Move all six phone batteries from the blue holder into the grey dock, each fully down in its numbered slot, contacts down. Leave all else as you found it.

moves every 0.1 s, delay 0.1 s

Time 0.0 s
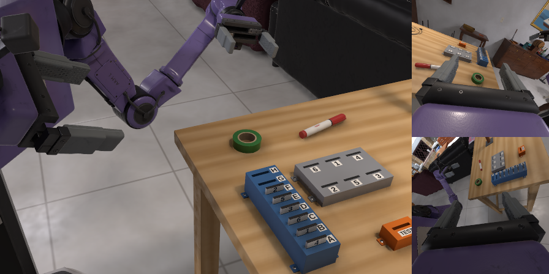C535 R469564360561550561548539421094e371554275 L527594467526507404406478473094e458636476

hold
B500500504
B500500514
B500500529
L500500502 B500500544
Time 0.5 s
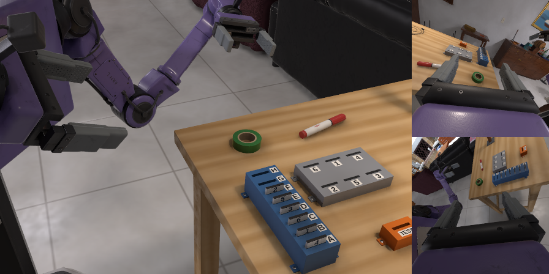C535 R470564362560550563550539422094e373554275 L526594470529507404407478470094e457636477

R501500502 B500500556
L499500502 B500500565
B500500571
L499500501 B500500575
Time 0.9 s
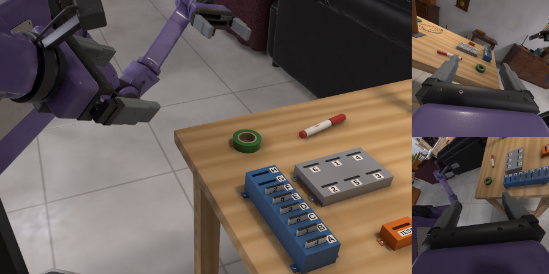C535 R477564377548550572562539432094e394554274 L513594493544507411413478455094e445636487

B500500576
B500500574
B500500568
B500500559
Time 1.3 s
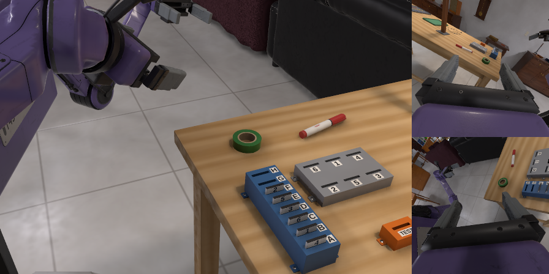C535 R481564396531550581575539447094e423554278 L492594518563507423425478437094e427636497

B500500549
B500500536
L501500499 B500500522
R500500499 L501500498
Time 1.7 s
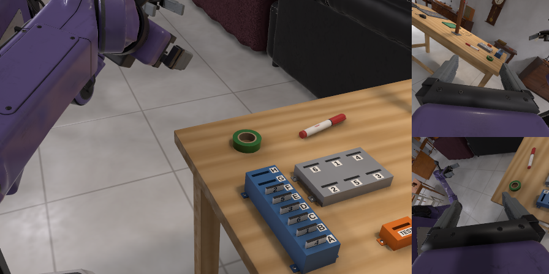C535 R482564409520550584582539457094e443554284 L476594530573507432434478428094e413636502

R500500498 L502499498
hold
hold
hold
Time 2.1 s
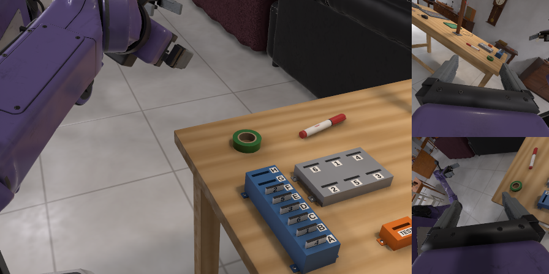C535 R482564409520550584582539458094e444554285 L476594530573507432435478428094e412636502

hold
R504502497500501500460
R509505492499502500460
R520510485498504499460
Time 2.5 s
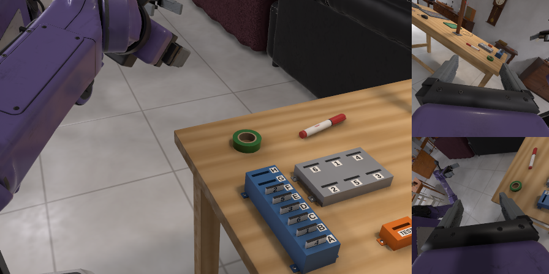C535 R483565408520550584582539457067e444555285 L476594530573507432435478428094e412636502

R530516477496506499461
R541522469494509498500
R549526462492512498500
R554529458490515497500
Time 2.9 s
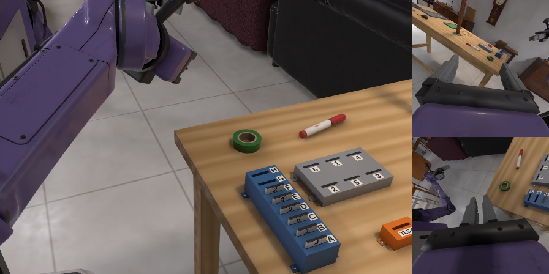C535 R492570401526553581579536451015e442558283 L476594530573507432435478428094e412636502

R556530455488518497500
R557530454487519496500
R557530453487520496500
R557531453487521496500
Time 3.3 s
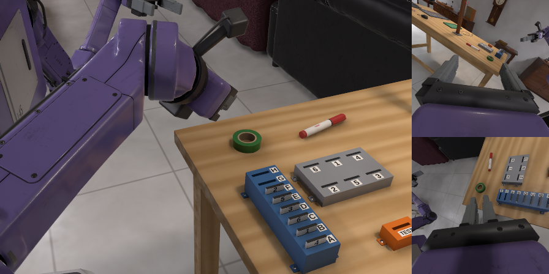C535 R509579387541561568570527434015e440562282 L476594530573507432435478428094e412636502

R557532453487521496500
R556534454487520496500
R554535455487519496500
R551538458488518496500
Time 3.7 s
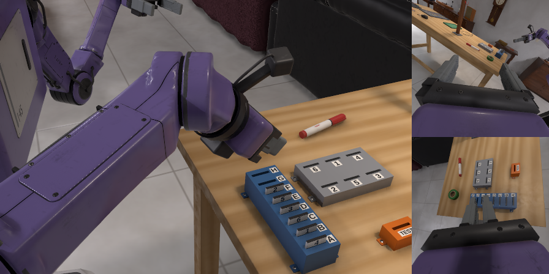C535 R527589373556567549555514418015e441563282 L476594530573507432435478428094e412636502

R546541461489516497500
R538543467491514497500
R529543475493511497500
R518540484
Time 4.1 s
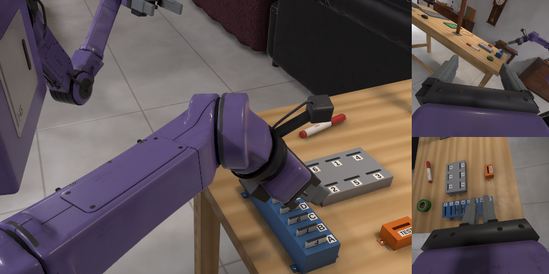C535 R540602361565570531540503409015e445561284 L476594530573507432435478428094e412636502

R509535492
R504526497
R501519499
R500511500
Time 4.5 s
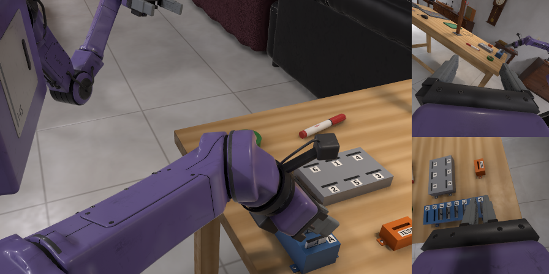C535 R544612358567569526536500407015e448562285 L476594530573507432435478428094e412636502

R500506500
hold
hold
hold
R500504502
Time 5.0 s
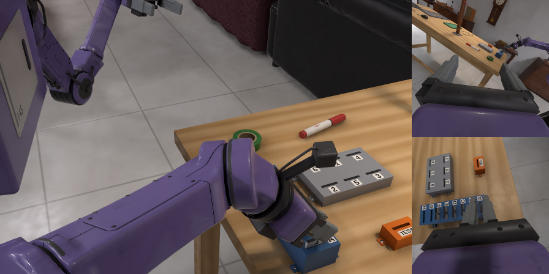C535 R544615358567569526536500407015e448562285 L476594530573507432435478428094e412636502

R501509504
R501514504
R501517503
R500515501
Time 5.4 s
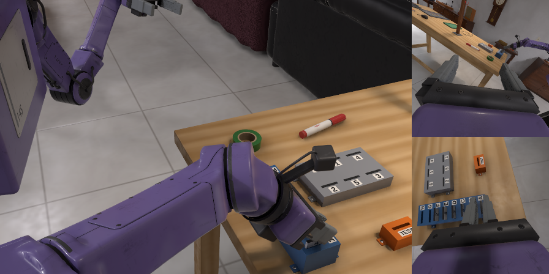C535 R544617359567569526536500407015e449562286 L476594530573507432435478428094e412636502

R500511501
R500507500
hold
hold
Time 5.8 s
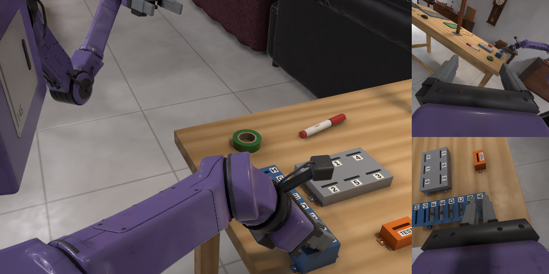C535 R544621359567569526536500407015e451562286 L476594530573507432435478428094e412636502

hold
hold
R500500500500500500484
hold
hold
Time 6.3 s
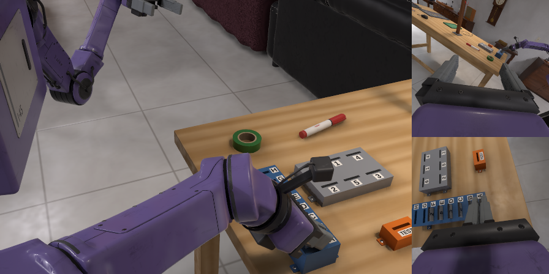C535 R544621359567569526536500407004e451562286 L476594530573507432435478428094e412636502

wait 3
R499494500
R499486500
R500473500e495500497
R500463501
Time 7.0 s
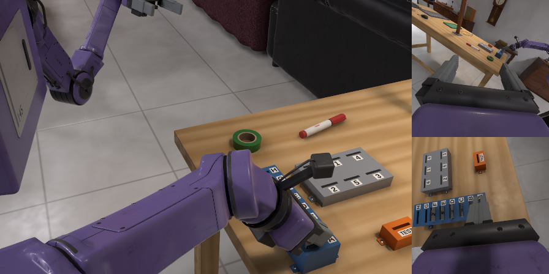C535 R544619359567569526536500407003e450562286 L476594530573507432435478428094e412636502

R503457506
R507457514
R516467530
R524479546501500500500
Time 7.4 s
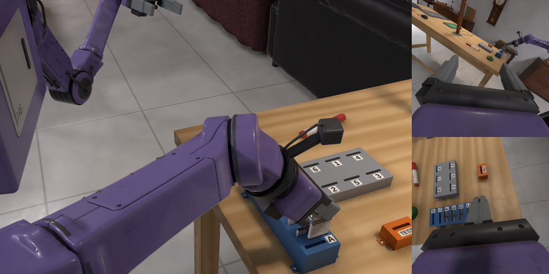C535 R545606361567569526536500407003e450560286 L476593530573507432435478428094e412635502

R531490557502500499500
R534495564
R534498566503500499500
R534498567503499498500e544487558
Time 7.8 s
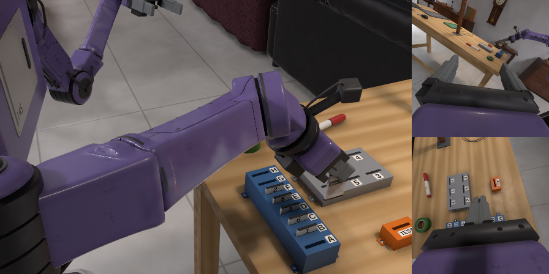C535 R555603378567569527536501407003e463550297 L476594530573507432435478428094e412635501

R534499567503499498500e540494559
R535499567503500498500e536499561
R535500567503500498500e533502564
R534502566503500499500e528507564
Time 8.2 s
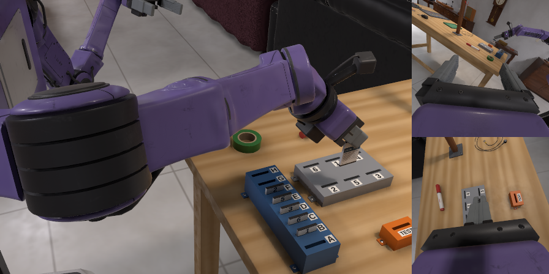C535 R566602399568568529537503407003e477546316 L476594530573507432435478428094e412636502

R530508560503500499500
R526517550
R518525534502500498500
R510530519
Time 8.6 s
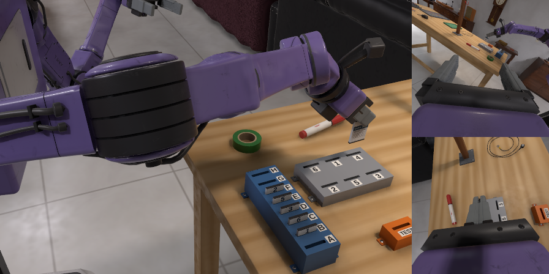C535 R576605417568567531537505407003e485549335 L476594530573507432435478428094e412636502

R505527508
R502520502
R501512500
hold
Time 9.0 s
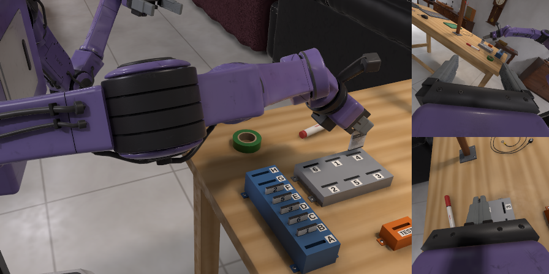C535 R577613420569565531537506407003e487553341 L476594530573507432435478428094e412636502

hold
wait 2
R500501500
R499504500500500501500
R499506500
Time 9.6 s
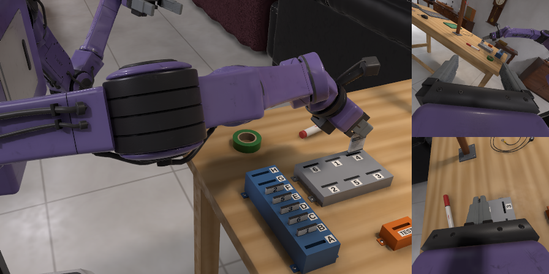C535 R578614420569565531537506407003e487554342 L476594530573507432435478428094e412636502

R499506499e501505498
R499504497
R499504497
R499505498499500501500
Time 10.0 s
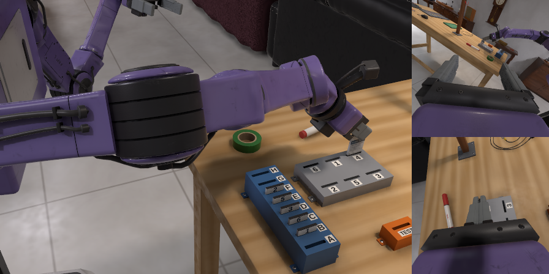C535 R577616420568566531537506407003e488555341 L476594530573507432435478428094e412636502

R500507500497500501500
R501508502495500502500
R501507502495500502500
R501507502495500501500
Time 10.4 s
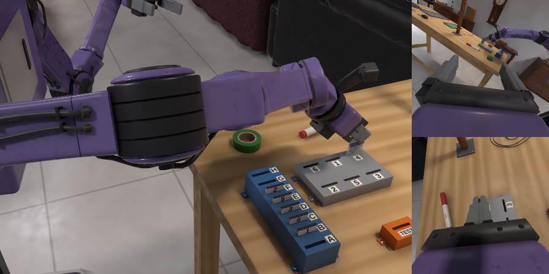C535 R577618420568567530537504407003e488556342 L476594530573507432435478428094e412636502

R501507502496500501500
R500508501
R501507501
R500505500499500500500
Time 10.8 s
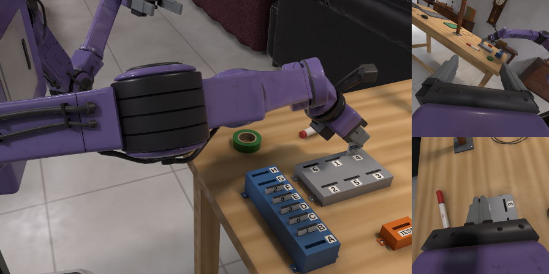C535 R578620421567569527537501407003e488556345 L476594530573507432435478428094e412636502

R500503500
hold
hold
R500501500500500500513
hold
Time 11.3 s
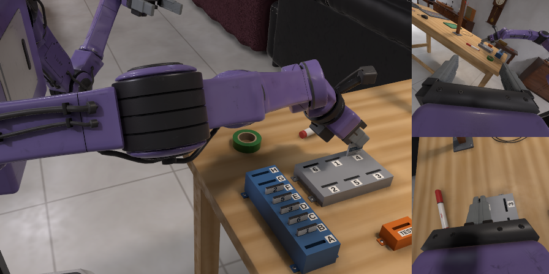C535 R578621421567569527537500407003e489557346 L476594530573507432435478428094e412636502

hold
hold
hold
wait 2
R500490500
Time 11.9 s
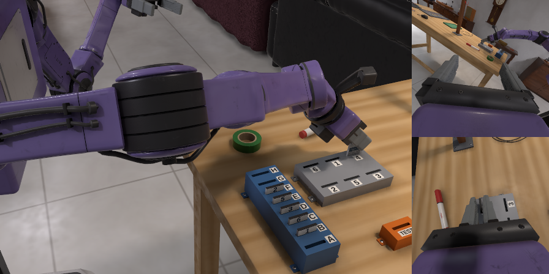C535 R578621421567570527537500407016e489557346 L476594530573507432435478428094e412636502

R499481498
R493471489e495485482
R485468476e491479468
R476475460499500501500e486479452
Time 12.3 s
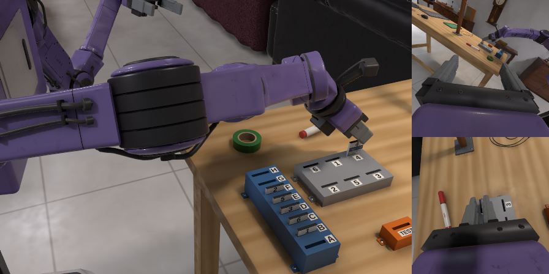C535 R577616420567569527537500407016e488554344 L476594531573507432435478428094e412636502

R468485448e481482441
R463494440e476487435
R460498437500500502500e471491433
R459500436e467498433
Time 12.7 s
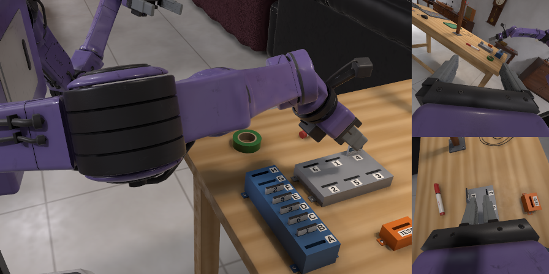C535 R567610404567570526537500407016e483549328 L476594530573507432434478428094e412636502

R459501436499500502500e463503435
R459502436499500502500e458509436
R459502436e453515439
R460505438e451522444
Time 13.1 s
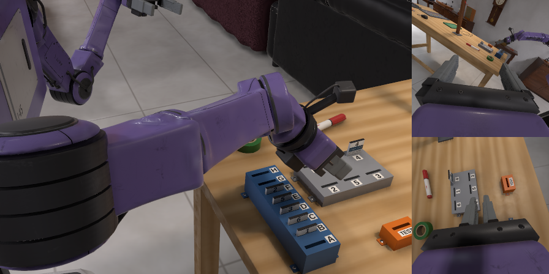C535 R554610384566571526537500407016e472548307 L476594530573507432434478428094e412636502

R463510444500500502500e451527450
R472520457
R481528472
R490528485499500501500
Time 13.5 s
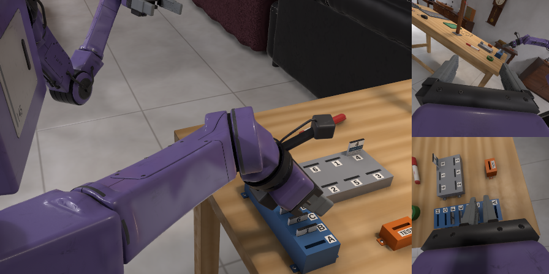C535 R544613367565571526537500407016e457556291 L476593530573507432434478428094e412636502

R495524493
R498514497
R499508499
hold
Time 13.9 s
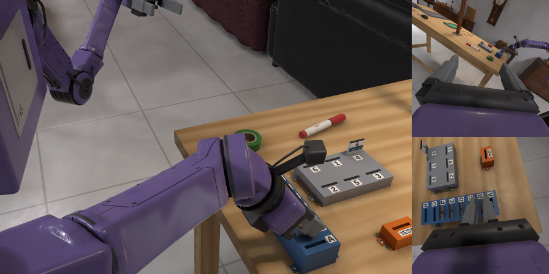C535 R542620365564572525537500407016e454559289 L476594530573507432435478428094e412636502

hold
hold
hold
R500500500500500500484
hold
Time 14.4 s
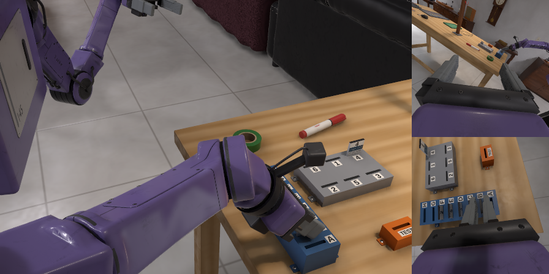C535 R542621365564572525537500407016e454559289 L476594530573507432435478428094e412636502

hold
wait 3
R500494500
R500486500
R500473500
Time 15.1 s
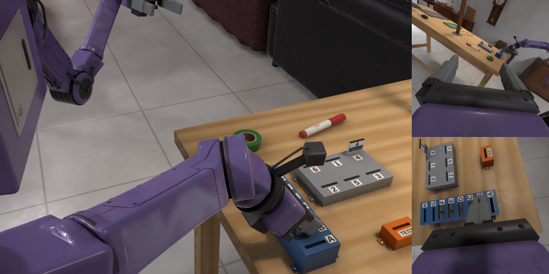C535 R542620365564572525537500407003e454559289 L476594530573507432435478428094e412636502

R500463501
R503457506
R506457514501500500500
R514467530e521478520
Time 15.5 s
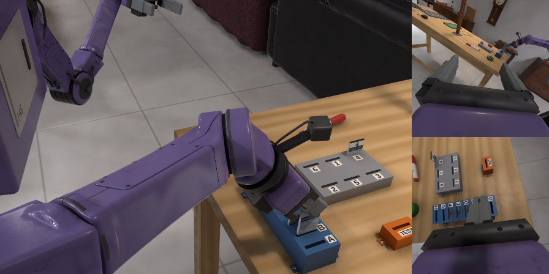C535 R542609366564572525537500407003e453557288 L476593530573507432435478428094e412636502

R521479545502500499500
R526490557502500499500
R529496564503500499500
R530498567503500499500
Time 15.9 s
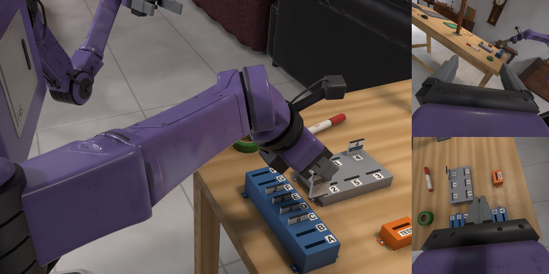C535 R549602379565572526536501407003e461549297 L476594530573507432435478428094e412636502

R529498568504500499500e540488558
R529499568504500498500e536495558
R529501566
R526509559503499498500
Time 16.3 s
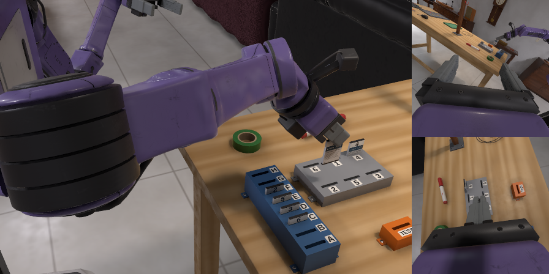C535 R558602399565570528536504407003e475544314 L476594530573507432435478428094e412636502

R522517550
R515526534502500499500
R508529519
R503526507e507514508
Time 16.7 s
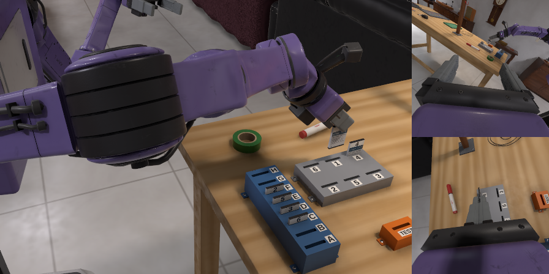C535 R565607414566569530537506407003e483546330 L476594531573507432435478428094e412636502

R501520502
R500512500
hold
hold
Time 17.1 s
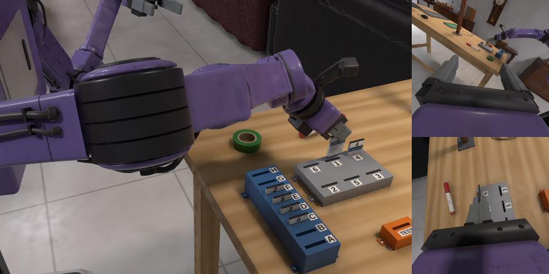C535 R566613416566569530536506407003e484549333 L476594530573507432435478428094e412636502

hold
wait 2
R500503500
R500505500
R500507500
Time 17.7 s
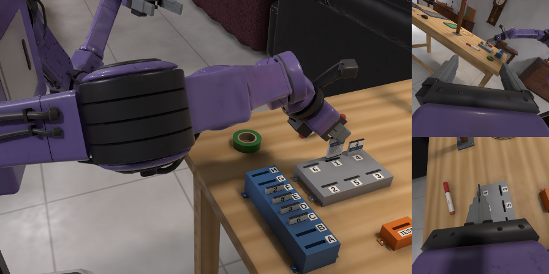C535 R566614416566569530536506407003e485550333 L476594530573507432435478428094e412636502

R500505498
R499504497
R499504498
R500505499498500501500
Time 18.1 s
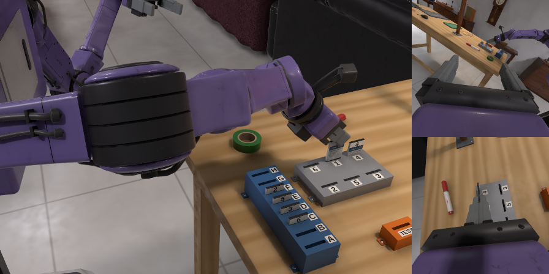C535 R565616415566569530536506407003e485550333 L476594530573507432435478428094e412636502

R500506501497500501500
R501506502495500502500
R501507502495500502500
R501507502496500501500
